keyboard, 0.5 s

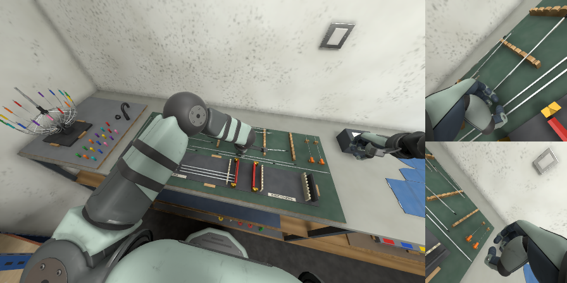R 479 407 268, -1 100 1, 21 -1 98, 3, tips 15 28 90, 15 51 92, 5 37 62, -9 34 56. L 148 593 389, 8 98 -17, -9 -16 -98, 3, tips 14 -28 91, 15 -50 92, 6 -36 62, -8 -34 55. Base. Head 12 52. Camera 626, 0 79 62, 100 0 0

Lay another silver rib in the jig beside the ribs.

R> x1 L> a1 f19
